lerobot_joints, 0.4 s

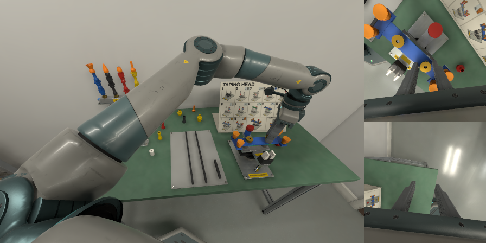R joints 94 36 -64 32 67 -108 -127, 759 -533 232, 0 0 -100, -86 -51 0, 52. L joints 106 -7 -108 67 -67 78 153, 628 -151 155, 0 0 -100, 99 -11 0, 37. Torso joints 698. Base. Head 26 42. Camera 132 33 579, 67 33 -67, 44 -90 0
{"right_j1.pos": 94.4, "right_j2.pos": 35.7, "right_j3.pos": -64.3, "right_j4.pos": 32.2, "right_j5.pos": 67.3, "right_j6.pos": -107.5, "right_j7.pos": -126.8, "right_grip.pos": 40, "left_j1.pos": 106.2, "left_j2.pos": -7.4, "left_j3.pos": -107.9, "left_j4.pos": 67.0, "left_j5.pos": -67.2, "left_j6.pos": 78.5, "left_j7.pos": 153.0, "left_grip.pos": 29, "t1.pos": 697.5, "forward.pos": 0.0, "left.pos": 0.0, "turn_left.pos": 0.0, "pan.pos": 25.9, "tilt.pos": 42.0}

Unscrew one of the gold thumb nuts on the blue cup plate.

{"right_j1.pos": 94.4, "right_j2.pos": 35.7, "right_j3.pos": -64.3, "right_j4.pos": 32.3, "right_j5.pos": 67.3, "right_j6.pos": -107.5, "right_j7.pos": -126.8, "right_grip.pos": 40, "left_j1.pos": 103.1, "left_j2.pos": -6.7, "left_j3.pos": -102.6, "left_j4.pos": 66.9, "left_j5.pos": -72.9, "left_j6.pos": 82.3, "left_j7.pos": 96.4, "left_grip.pos": 29, "t1.pos": 697.5, "forward.pos": 0.0, "left.pos": -0.1, "turn_left.pos": 0.0, "pan.pos": 25.9, "tilt.pos": 42.0}
